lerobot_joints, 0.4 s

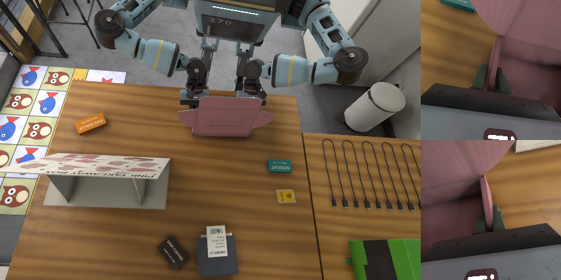R joints 120 32 -109 122 39 -73 92, 516 -89 35, 61 9 -79, 19 -98 3, 10. L joints 126 29 -117 130 -139 86 -60, 475 132 38, 62 11 -78, 17 -99 0, 22. Torso joints 357. Base. Camera 984 -17 889, -42 1 -91, -15 99 8
{"right_j1.pos": 119.5, "right_j2.pos": 31.6, "right_j3.pos": -109.4, "right_j4.pos": 121.9, "right_j5.pos": 38.6, "right_j6.pos": -73.3, "right_j7.pos": 92.2, "right_grip.pos": 9, "left_j1.pos": 125.6, "left_j2.pos": 29.3, "left_j3.pos": -117.4, "left_j4.pos": 129.8, "left_j5.pos": -138.8, "left_j6.pos": 85.9, "left_j7.pos": -60.1, "left_grip.pos": 20, "t1.pos": 356.6, "forward.pos": 0.0, "left.pos": 0.0, "turn_left.pos": 0.0}

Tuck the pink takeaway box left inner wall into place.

{"right_j1.pos": 118.4, "right_j2.pos": 35.7, "right_j3.pos": -109.0, "right_j4.pos": 124.0, "right_j5.pos": 36.1, "right_j6.pos": -73.1, "right_j7.pos": 94.0, "right_grip.pos": 0, "left_j1.pos": 125.3, "left_j2.pos": 26.3, "left_j3.pos": -116.4, "left_j4.pos": 126.0, "left_j5.pos": -138.3, "left_j6.pos": 83.6, "left_j7.pos": -63.0, "left_grip.pos": 20, "t1.pos": 356.9, "forward.pos": 0.0, "left.pos": -0.2, "turn_left.pos": 0.0}
